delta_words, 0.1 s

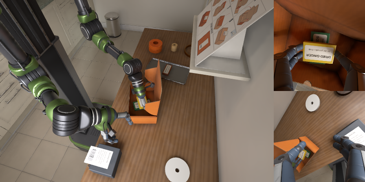R -85 593 248, 42 91 -2, -72 32 -61, 73, tips 0 -45 146, 12 44 146, -12 44 146. L 5 759 497, 13 99 3, 24 0 -97, 79, tips 0 47 145, 12 -49 147, -12 -49 147. Base. Camera 812, -3 80 60, 100 4 0

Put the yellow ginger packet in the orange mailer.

R right 0 close 1t500500500i500499500m500500500 L right 1 down 15 away 1 tipaway 0 close 14t500498500i500503500m500503500 B500500500
